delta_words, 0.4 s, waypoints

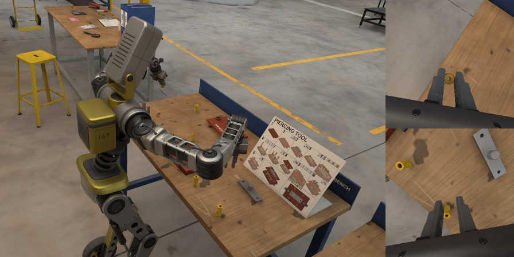R 245 841 1130, 0 100 0, 100 0 8, 22. L -108 896 2036, 32 85 43, 81 0 -59, 17. Base. Camera 1032, 5 51 86, 99 -10 0

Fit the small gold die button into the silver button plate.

R right 0 L right 6 up 21 near 21 cw 6 close 17 B500500500
